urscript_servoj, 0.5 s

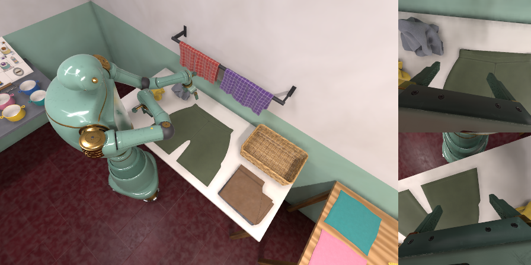R joints 81 -4 -101 106 107 -100 108, 262 86 208, -2 0 -100, -56 83 1, 110. L joints 43 11 -19 82 57 -131 90, 574 244 209, 26 15 -95, 47 -88 -1, 110. Torso joints 424. Base. Camera 346 -706 1288, 16 49 -86, 97 -23 6
servoj([1.4219, -0.0692, -1.7600, 1.8433, 1.8738, -1.7481, 1.8917]) # right
rq_move(0) # right
servoj([0.7550, 0.1908, -0.3395, 1.4289, 0.9975, -2.2880, 1.5748]) # left
rq_move(0) # left
set_torso([0.424])
set_base([0.000, 0.000, 0.0000])

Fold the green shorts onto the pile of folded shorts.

servoj([1.4263, -0.0703, -1.7557, 1.8452, 1.8837, -1.7552, 1.8962]) # right
servoj([0.7529, 0.1825, -0.3153, 1.4926, 1.0192, -2.3547, 1.6091]) # left
set_torso([0.374])
set_base([0.000, 0.000, 0.0003])
